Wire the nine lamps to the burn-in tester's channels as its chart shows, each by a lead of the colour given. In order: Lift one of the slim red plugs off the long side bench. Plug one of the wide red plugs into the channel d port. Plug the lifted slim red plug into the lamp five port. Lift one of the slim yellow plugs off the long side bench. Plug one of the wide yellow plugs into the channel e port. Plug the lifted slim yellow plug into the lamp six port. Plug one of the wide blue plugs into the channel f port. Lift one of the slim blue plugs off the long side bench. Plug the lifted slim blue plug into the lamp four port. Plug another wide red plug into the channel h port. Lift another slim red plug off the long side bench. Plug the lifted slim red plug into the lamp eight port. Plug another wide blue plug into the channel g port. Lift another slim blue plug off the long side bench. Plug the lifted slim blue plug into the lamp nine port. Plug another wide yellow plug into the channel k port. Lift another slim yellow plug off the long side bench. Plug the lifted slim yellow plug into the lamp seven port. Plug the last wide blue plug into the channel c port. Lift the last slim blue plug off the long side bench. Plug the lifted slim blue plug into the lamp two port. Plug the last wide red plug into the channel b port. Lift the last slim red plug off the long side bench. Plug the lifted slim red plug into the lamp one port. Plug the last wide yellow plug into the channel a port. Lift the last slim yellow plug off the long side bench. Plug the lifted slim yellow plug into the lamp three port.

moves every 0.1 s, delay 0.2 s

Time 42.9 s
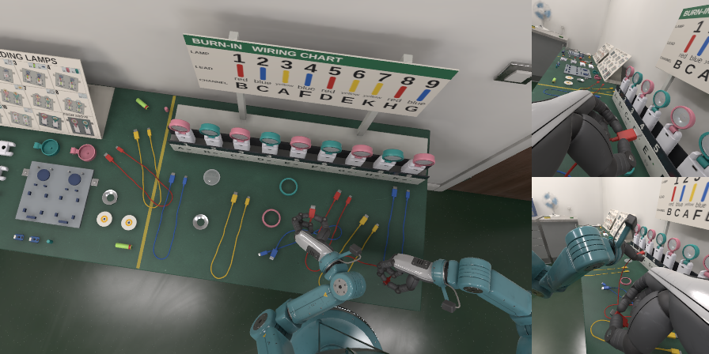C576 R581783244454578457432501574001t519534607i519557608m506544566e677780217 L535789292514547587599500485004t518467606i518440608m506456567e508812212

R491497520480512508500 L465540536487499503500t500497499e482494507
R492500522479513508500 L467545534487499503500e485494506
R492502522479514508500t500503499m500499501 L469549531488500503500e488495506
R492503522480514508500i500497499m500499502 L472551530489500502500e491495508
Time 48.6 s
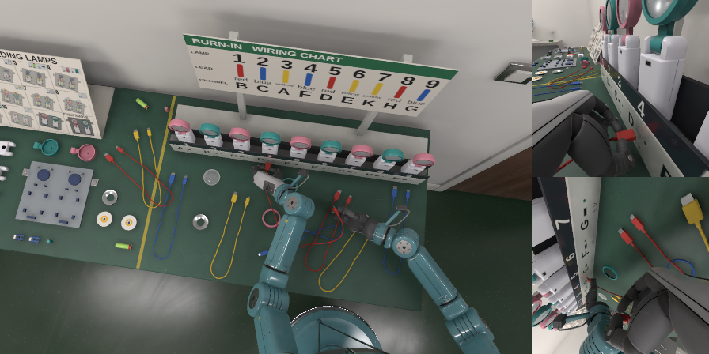C576 R555807298415464539468593515002t519534606i518557608m506544567e641802213 L507832336507577564599504485004t517467606i519440608m506455562e505801232

hold
hold
hold
hold
L502500503500498498500
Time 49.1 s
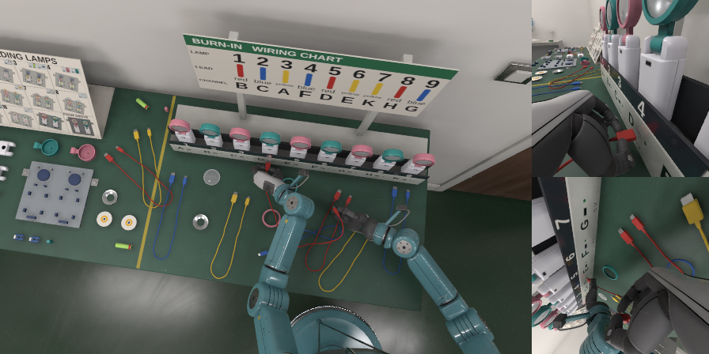C576 R555807298415464539468593515001t519534606i518557608m506544567e641802213 L507832336507576564599504485004t517467606i519440608m506455562e505801232

L503500504500495496500
L503500505
L503500505
L502499505
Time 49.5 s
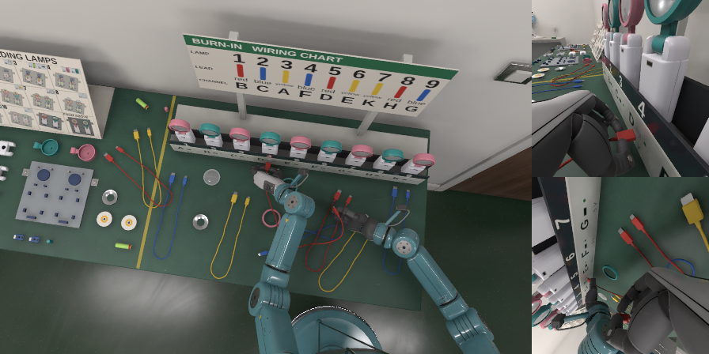C576 R555807298415464539468593515002t519534606i518557608m506544567e641802213 L507832336506576564599501489004t516467606i519440608m506455562e507800233

hold
hold
L503499505499498499500
L504498505497496498500t505481489
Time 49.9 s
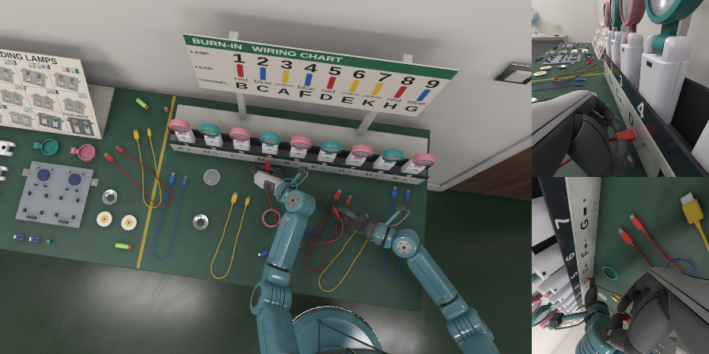C576 R555807298415464539468593515002t519534606i518557608m506544567e641802213 L507832337506576564599501490004t516466606i518440608m506455562e507800234

L504498506
L503499507
L503499507
L503499507
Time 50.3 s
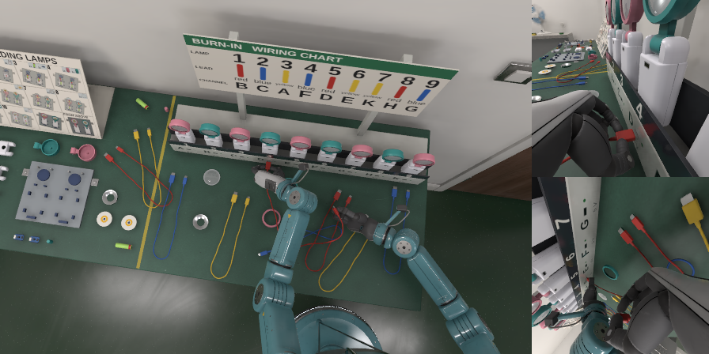C576 R555807298415464539468593515002t519534606i518557608m506544567e641802213 L507832337505578562600499493004t516466605i518440608m506455562e509798236

hold
L502499504
hold
hold
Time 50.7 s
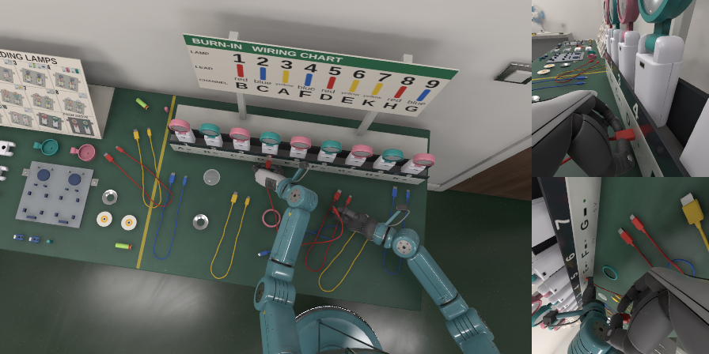C576 R555807298415464539468593515002t519534606i518557608m506544567e641802213 L507832338505578562600499493003t516466605i518440608m506455562e510798236

L501499502
L500500501t504485493i503516490
Lt502495498i501506497
Lt500501500i500499500
Lt500502500
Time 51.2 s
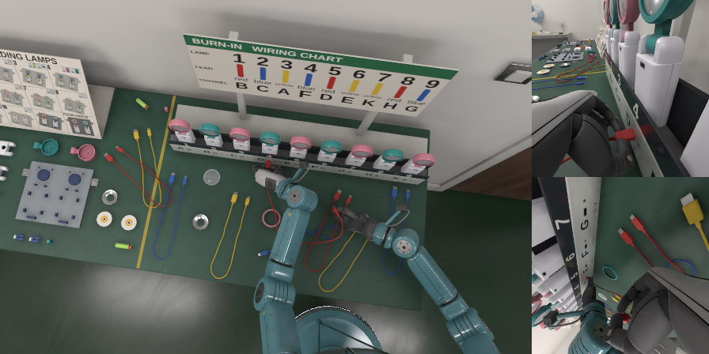C576 R555807298415464539468593515002t519534606i518557608m506544567e641802213 L507832338505578562600499493003t516466606i518440609m506455562e510798236

Lt500503501i500498500
Lt500503501i500498500
Lt500505500i499493499m500500502
Lt500506500i499492499m500501506
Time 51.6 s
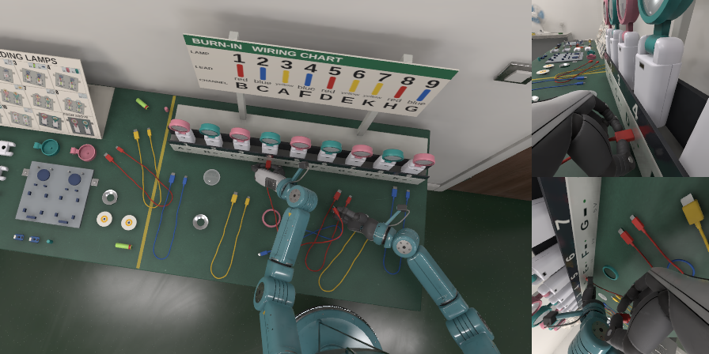C576 R555807298415464539468593515002t519534606i518557608m506544567e641802213 L507832338505578562600499493007t516469606i518438609m506455562e510798236

Li499495499m500502507
Lt501502500m500501507
Lm500500506
hold
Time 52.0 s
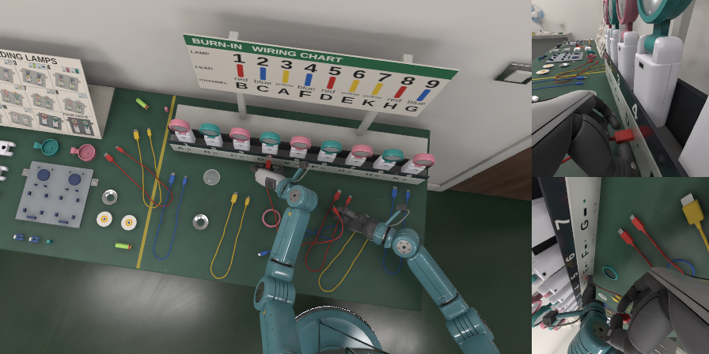C576 R555807298415464539468593515002t519534606i518557608m506544567e641802213 L507832338505578562600499493016t516475606i517431608m506457569e510798236

hold
R496500501 L500498498m500500501
R490500502 L500495496m500500501
R483500503 L499489491500500499500
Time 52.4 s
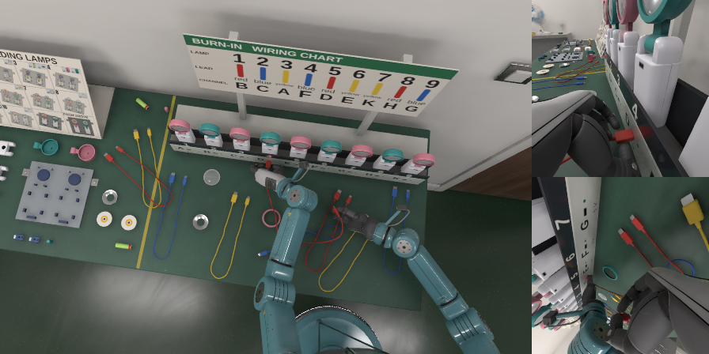C576 R555807298415464539468593515002t519534606i518557608m506544567e641801213 L507832338505578562600499493016t517475606i517431607m506457573e510798236

R479500503 L499483485499500498500t500497500i500503500
R481501502 L502479479499501494500t500499500i500501500e487507488
R487501502e494495506 L506479475498502488500t500497499i500503499m500500498
R494500501 L511481473497503482500t500497500i500503500m500499500
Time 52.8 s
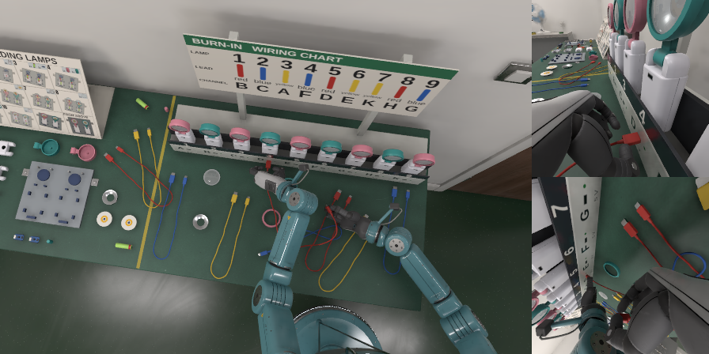C576 R547807299415464538468593515002t519534606i518557608m506544567e634800215 L508826333508578562600496493014t517474606i517433607m506457574e506801232

R499500501 L514484473497504477500t500499500i500502500m500499500
L516486473497504475500m500500501
L517487473496504474500
L517487473496504473500t500498499i500503499m500500499
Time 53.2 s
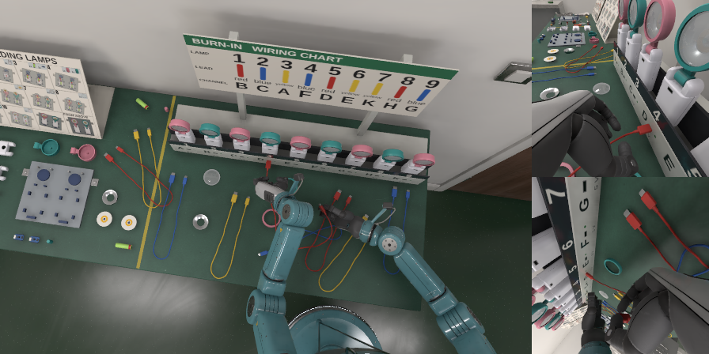C576 R545807299415464539468593515002t519534606i518557608m506544567e634799216 L513818321532575558594468489011t517472606i518435607m506456574e504805225

L517488473496504473500t501500500i500501500m500500501e498506488
L518488472496504473500t500498500i500502500m500500499e493505487
L517488472496505474500t500499501i500500501m500500501e492505486
L518489472496505474500t500499500i500501500m499500500e495506485
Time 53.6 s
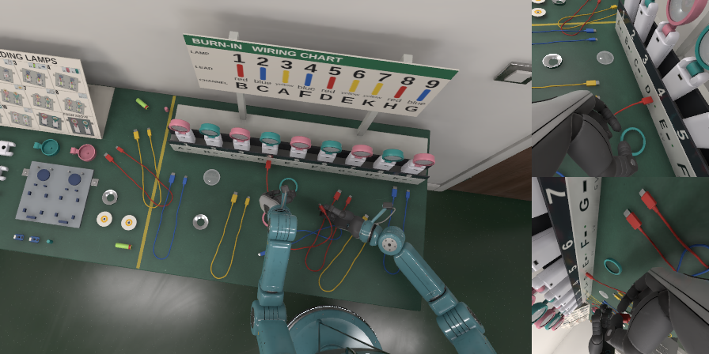C576 R545807299415464539468593515002t519534606i518557608m506544567e634799216 L521812309561559552575435487010t518471606i518436607m506456574e504808220

L518489473496504473500i500499500m500500501e496506484
L519491476496504474500e494506482
L520493479497504477500e492505482
L520498487498503484500e498504487
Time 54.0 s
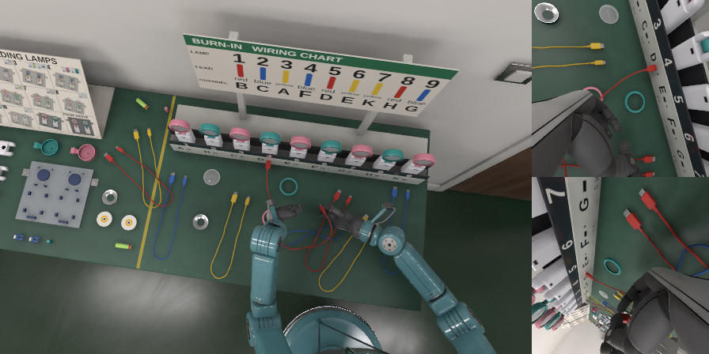C576 R545807299415464539468593515002t519534606i518557608m506544567e634799216 L529807299580538546548413487008t517470606i518436608m506457574e502810214

L519503495498502490500e500502492
L515506501499501495500e498500496
L509505503e496499499
L504503502e497500500
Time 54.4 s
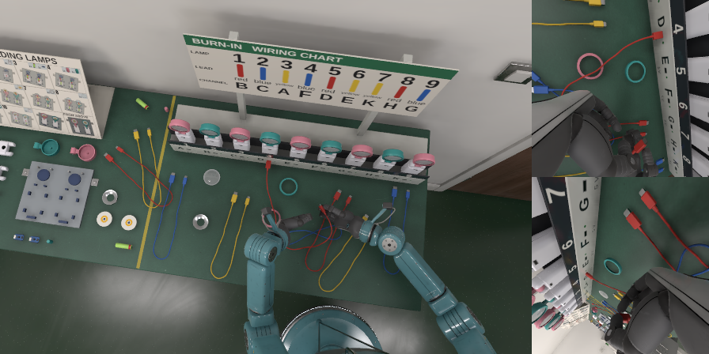C576 R545807299415464539468593515002t519534606i518557608m506544567e634799216 L538805293589518541524404489009t517470606i518436608m506456574e500812208

hold
hold
L500500500
L500500500500500499500
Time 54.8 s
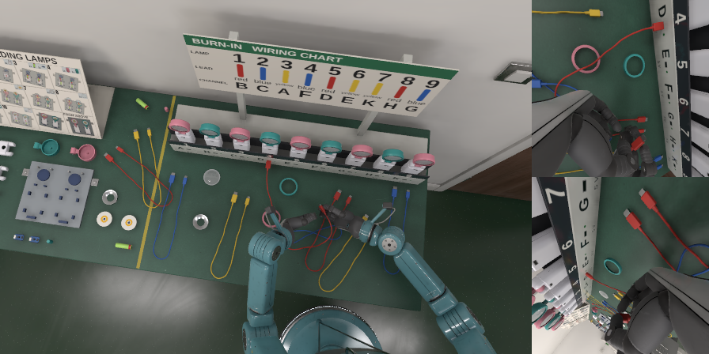C576 R545807299415464539468593515002t519534606i518557608m506544567e634799216 L540806293589517541524403489009t517470606i518436608m506456574e500812208

R501499501499499497500 L502501500499498497500
R504498502499497493500 L504501500499495494500
R507496503498495487500 L508500500499491489500e504504487
R509495504497494482500 L512500499498488485500e499504481
R511493506497493478500 L514500499497485481500e501505477
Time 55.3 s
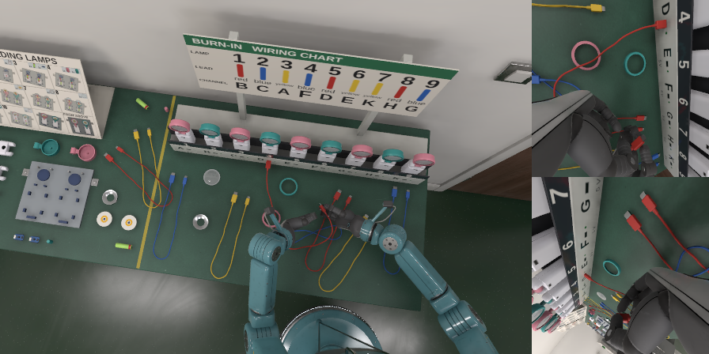C576 R546807300412471536474596513002t519534606i518557608m506544567e637796220 L541806293588512546518402491009t517470606i518436608m506456574e502813205

R511492507496492476500 L515499499497484479500e505505476
R511493507496492477500 L515499499497484480500e505504476
R509493506497493479500t499503499i501496498 L514499499497486482500e504503479
R506495504498495484500t499504499m500500499 L510500499498490487500e504502485
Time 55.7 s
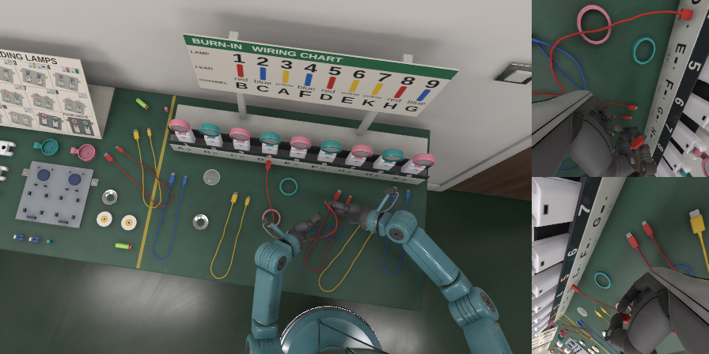C576 R550805302404503527505600507002t519534606i518557608m506544567e639783231 L547805294577491564491400497009t518470606i518436608m506456574e503815196

R504497503498497490500e497481511 L506500499499493492500e503502491
R502499501499498495500t500503499i500497499 L503500500500497496500e501501495
Rm500500501
L500500500500500500500
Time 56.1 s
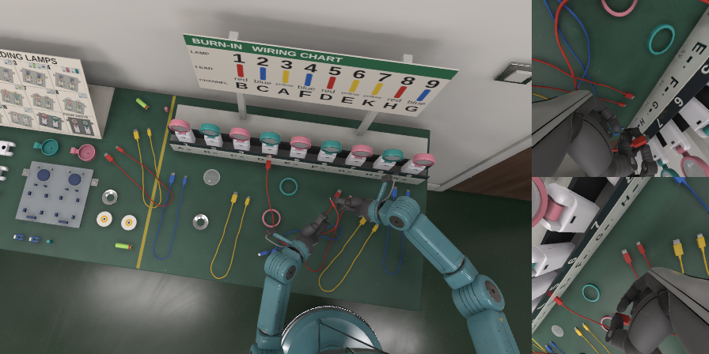C576 R553804303405523521524597504001t518534607i519557608m506544566e637775236 L550805294564481574475403497009t518470606i518436608m506456574e504816191

hold
hold
hold
L502500501500498499500
L504499503501495498500
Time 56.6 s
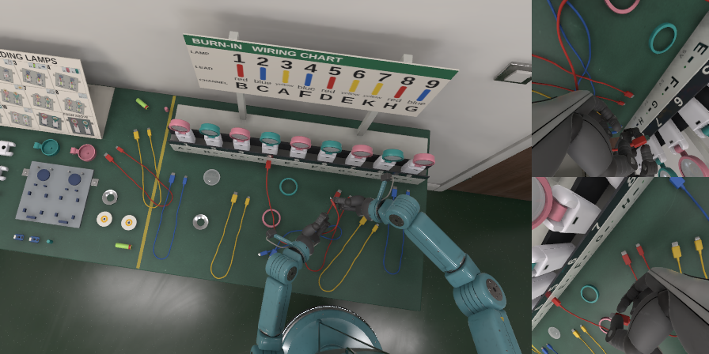C576 R553804303405524520525597505001t518534607i518557609m506544567e637775236 L550805294564481574474403497009t518470606i518436608m506456574e504816191

L508499506502490497500
L510499508502487496500
L511498509502488496500
L509498510502490497500e520500499
